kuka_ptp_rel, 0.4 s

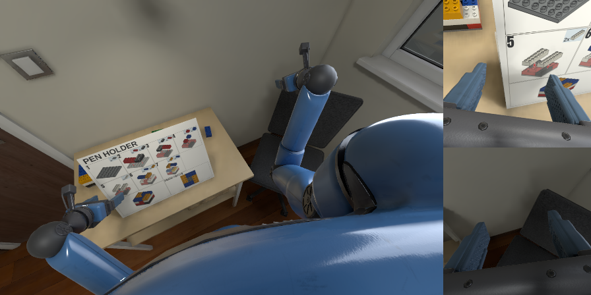R joints 35 26 133 10 -104 154, 531 -484 348, 76 -32 -56, -17 -94 31, 80. L joints 31 -14 142 27 -97 146, 412 292 136, 62 -15 -77, -24 -97 0, 80. Torso joints 596. Base. Camera 97 -29 748, 50 -20 -84, -37 -93 0

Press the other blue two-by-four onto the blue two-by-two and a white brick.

R: PTP_REL {A1 0.27, A2 0.00, A3 -0.74, A4 0.25, A5 0.54, A6 -0.12}
L: PTP_REL {A1 -0.87, A2 0.06, A3 0.05, A4 -0.63, A5 0.15, A6 0.55}
SET_base({forward -0.7, left 1.4, turn_left 0.02})
